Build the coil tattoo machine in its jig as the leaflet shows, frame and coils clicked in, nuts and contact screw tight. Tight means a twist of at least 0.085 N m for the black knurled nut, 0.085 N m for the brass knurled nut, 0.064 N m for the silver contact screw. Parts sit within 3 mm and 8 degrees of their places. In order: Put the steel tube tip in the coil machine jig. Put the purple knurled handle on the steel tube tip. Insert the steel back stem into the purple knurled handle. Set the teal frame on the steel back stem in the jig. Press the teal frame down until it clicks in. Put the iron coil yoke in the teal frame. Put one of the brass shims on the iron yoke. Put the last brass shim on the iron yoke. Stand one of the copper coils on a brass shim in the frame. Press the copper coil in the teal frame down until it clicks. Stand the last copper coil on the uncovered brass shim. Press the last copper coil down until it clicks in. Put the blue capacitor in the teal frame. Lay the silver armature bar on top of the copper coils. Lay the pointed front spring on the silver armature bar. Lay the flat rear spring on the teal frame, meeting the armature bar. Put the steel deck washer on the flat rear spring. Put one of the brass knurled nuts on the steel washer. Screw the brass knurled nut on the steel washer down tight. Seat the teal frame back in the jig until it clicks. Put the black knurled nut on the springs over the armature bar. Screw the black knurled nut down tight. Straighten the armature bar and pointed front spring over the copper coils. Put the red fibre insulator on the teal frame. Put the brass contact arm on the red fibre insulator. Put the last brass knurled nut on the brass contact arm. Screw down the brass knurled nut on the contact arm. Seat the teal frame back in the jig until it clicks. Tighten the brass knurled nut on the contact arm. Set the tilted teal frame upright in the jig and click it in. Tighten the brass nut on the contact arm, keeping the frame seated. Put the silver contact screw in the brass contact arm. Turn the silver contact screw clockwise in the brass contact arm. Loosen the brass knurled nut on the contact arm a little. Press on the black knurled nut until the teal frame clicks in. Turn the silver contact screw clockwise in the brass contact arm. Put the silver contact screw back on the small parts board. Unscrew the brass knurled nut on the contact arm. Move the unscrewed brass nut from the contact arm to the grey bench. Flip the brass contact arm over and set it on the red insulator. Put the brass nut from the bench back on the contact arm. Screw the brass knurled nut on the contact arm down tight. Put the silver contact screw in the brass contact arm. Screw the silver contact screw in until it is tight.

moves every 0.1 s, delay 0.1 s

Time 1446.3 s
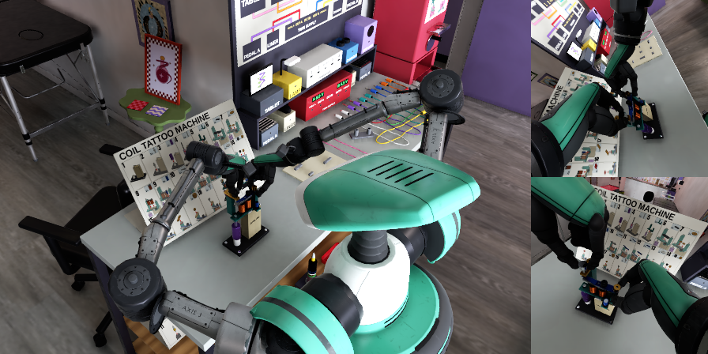C541 R491722498470590468423497564003t515534624i516559625m506545563r490543556l478542551e601643496 L478708483502600502463503407003t516465624i515439626m506455563r490457555l478458551e440679383

L500500500
hold
hold
L501500500500503500500
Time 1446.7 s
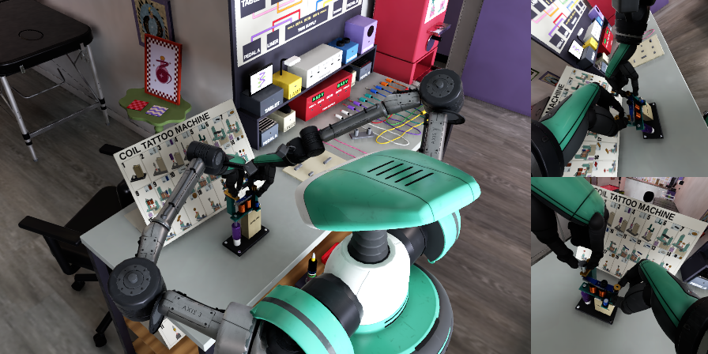C541 R491722498470590468423497564003t515534624i516559625m506545563r490543556l478542551e601643496 L478708483502600502464503407003t516466624i516440626m506455563r490457555l478458551e440679383

L501500500500508500500
L500500500500512500500
L500500499501514500500
L500500499500515500500
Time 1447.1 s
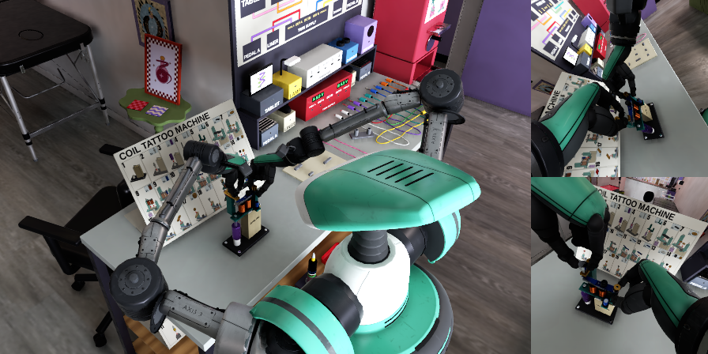C541 R491722498470590468423497564003t515534624i516559625m506545563r490543556l478542551e601643496 L478709483502600502451503413003t516466624i516440626m506455563r490457555l478458551e440681384

L500500500500515500500
L500501500500514500500
L500501500500514500500
L501500500500514500500
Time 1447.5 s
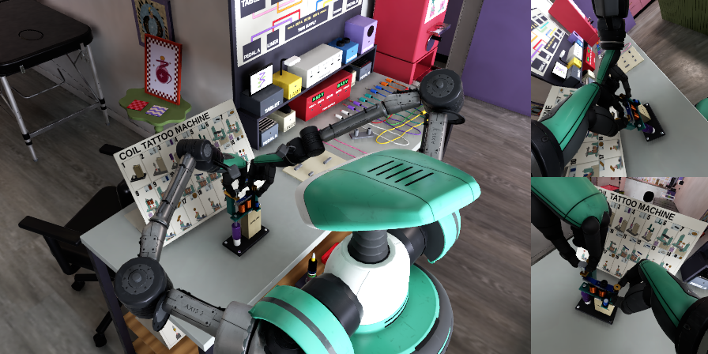C541 R491722498470590468423497564003t515534624i516559625m506545563r490543556l478542551e601643496 L478709483503600502436503423003t516466624i516440626m506455563r490457555l478458551e441683387

L501500500500514500500
L500500500500511500500
L500500500500506500500
hold
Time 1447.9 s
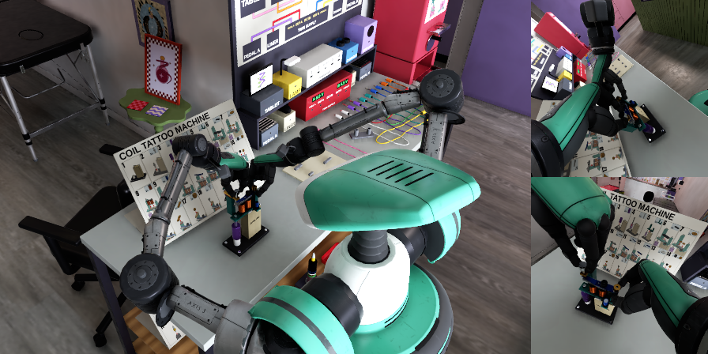C541 R491722498470590468423497564003t515534624i516559625m506545563r490543556l478542551e601643496 L478709483503600501424503436003t516466624i516440626m506455563r490457555l478458551e443685391

hold
hold
hold
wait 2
L500500499e499496498
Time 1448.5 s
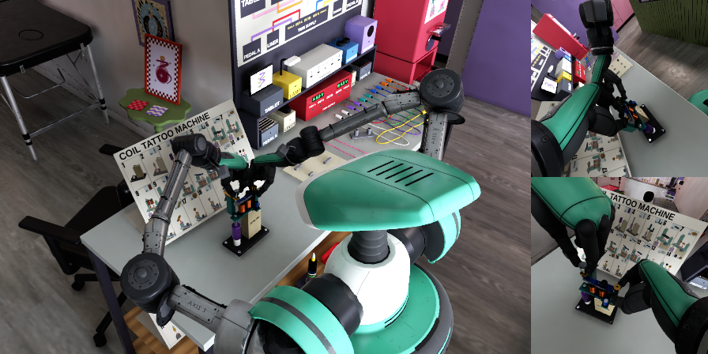C541 R491722498470590468423497564003t515534624i516559625m506545563r490543556l478542551e601643496 L478709483503600501424503436003t516466624i516440626m506455563r490457555l478458551e443685391

L500501499
hold
hold
L500500500500498500500
